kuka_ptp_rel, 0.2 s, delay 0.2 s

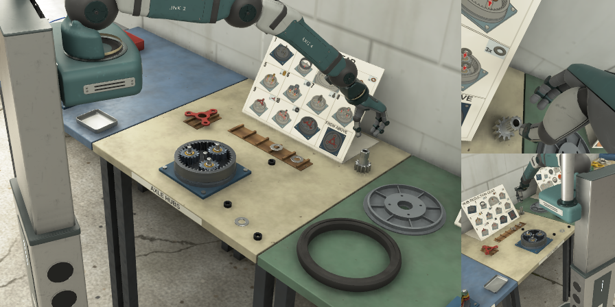R joints 6 90 42 12 3, 802 -58 129, 0 3 -100, 99 -13 0, 34, tips 15 22 125, 24 71 125, 6 71 125. Torso joints 916. Base. Camera -263 -1368 1084, 37 76 -54, 91 -42 3

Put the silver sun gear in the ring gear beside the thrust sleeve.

PTP_REL {A1 -0.01, A2 -0.99, A3 1.33, A4 -0.36, A5 0.01}
GRIP(34.4)
SET_torso({t1 -17.4})
